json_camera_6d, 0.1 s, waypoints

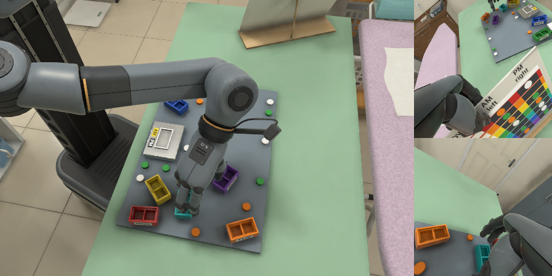R -4 107 639, 2 56 83, -61 66 -43, 73, tips 17 2 123, 28 91 125, 6 91 125, -13 40 67. L 261 -418 844, -1 27 96, -12 -96 27, 0, tips 17 -41 123, 24 -55 124, 6 -53 125, -14 -43 57. Base. Camera 674, -2 -55 -83
{"right": {"position": [-0.004, 0.107, 0.639], "rotation": [0.791, 0.496, -0.358, -0.611, 0.663, -0.433], "gripper": 0.073, "thumb": [0.017, 0.002, 0.123], "index": [0.028, 0.091, 0.125], "middle": [0.006, 0.091, 0.125], "ring": [-0.013, 0.040, 0.067]}, "left": {"position": [0.261, -0.418, 0.844], "rotation": [-0.992, 0.114, -0.044, -0.122, -0.956, 0.265], "gripper": 0.000, "thumb": [0.017, -0.041, 0.123], "index": [0.024, -0.055, 0.124], "middle": [0.006, -0.053, 0.125], "ring": [-0.014, -0.043, 0.057]}, "base": [0.000, 0.000, 0.000]}

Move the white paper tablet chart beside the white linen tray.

{"right": {"position": [0.008, 0.095, 0.650], "rotation": [0.791, 0.496, -0.358, -0.612, 0.663, -0.433], "gripper": 0.073, "thumb": [0.017, 0.002, 0.124], "index": [0.028, 0.091, 0.125], "middle": [0.006, 0.091, 0.125], "ring": [-0.013, 0.040, 0.067]}, "left": {"position": [0.261, -0.419, 0.844], "rotation": [-0.992, 0.115, -0.043, -0.123, -0.957, 0.264], "gripper": 0.000, "thumb": [0.017, -0.042, 0.123], "index": [0.024, -0.054, 0.124], "middle": [0.006, -0.052, 0.125], "ring": [-0.013, -0.042, 0.057]}, "base": [0.000, 0.000, -0.001]}
